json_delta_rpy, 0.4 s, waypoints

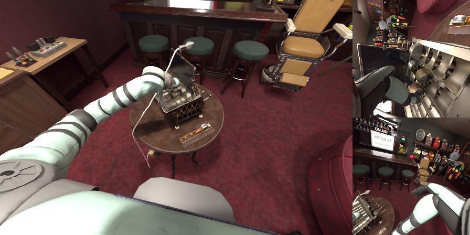R 306 -150 667, 27 40 -87, 82 -57 0, 81, tips 13 -10 103, 18 89 104, 3 90 105. L 538 134 192, 48 32 -82, -64 76 -8, 8, tips 13 -25 104, 13 -54 105, 6 -38 53. Base. Head 11 52. Camera 70 14 588, 60 12 -79, 19 -98 0

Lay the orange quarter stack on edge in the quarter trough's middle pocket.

{"right": {"position": {"x": -0.1, "y": 0.0, "z": 0.1}, "rotation": {"roll": -0.1, "pitch": 0.0, "yaw": 0.0}}, "left": {"position": {"x": 0.1, "y": -0.1, "z": -8.9}, "grip": 0.00, "thumb": {"thumb_x": 0.5, "thumb_y": -11.0, "thumb_z": -3.0}, "index": {"index_x": 1.4, "index_y": 10.7, "index_z": -3.1}, "middle": {"middle_x": 0.0, "middle_y": 0.0, "middle_z": -0.1}}, "base": {"forward": 0.1, "left": 0.0, "turn_left": 0.0}}
